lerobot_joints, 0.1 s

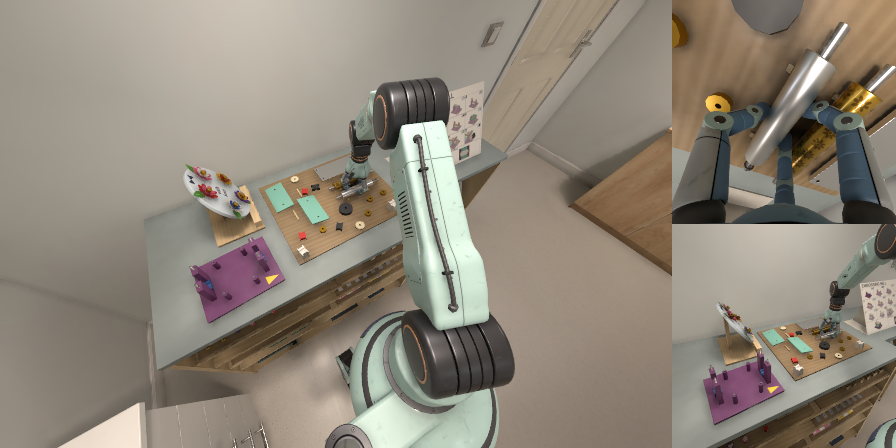R joints 19 49 79 2 46 -23, 559 -197 25, 0 0 -100, 100 4 0, 39, tips 0 -26 148, 24 15 148, -24 16 148. Torso joints 309. Base. Camera 33 176 691, 50 -27 -82, -47 -88 0
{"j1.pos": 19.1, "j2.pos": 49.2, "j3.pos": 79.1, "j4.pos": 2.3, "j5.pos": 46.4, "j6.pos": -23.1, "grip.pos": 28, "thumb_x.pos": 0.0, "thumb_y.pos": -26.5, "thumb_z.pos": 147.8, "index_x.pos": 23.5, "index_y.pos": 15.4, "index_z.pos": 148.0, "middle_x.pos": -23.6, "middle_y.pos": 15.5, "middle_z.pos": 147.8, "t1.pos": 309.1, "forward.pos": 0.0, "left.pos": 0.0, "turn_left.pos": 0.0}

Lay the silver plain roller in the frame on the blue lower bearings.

{"j1.pos": 19.0, "j2.pos": 49.3, "j3.pos": 79.0, "j4.pos": 2.3, "j5.pos": 46.4, "j6.pos": -23.1, "grip.pos": 15, "thumb_x.pos": 0.0, "thumb_y.pos": -10.0, "thumb_z.pos": 142.9, "index_x.pos": 17.8, "index_y.pos": 9.7, "index_z.pos": 147.0, "middle_x.pos": -18.1, "middle_y.pos": 8.7, "middle_z.pos": 146.9, "t1.pos": 309.2, "forward.pos": 0.0, "left.pos": 0.0, "turn_left.pos": 0.0}
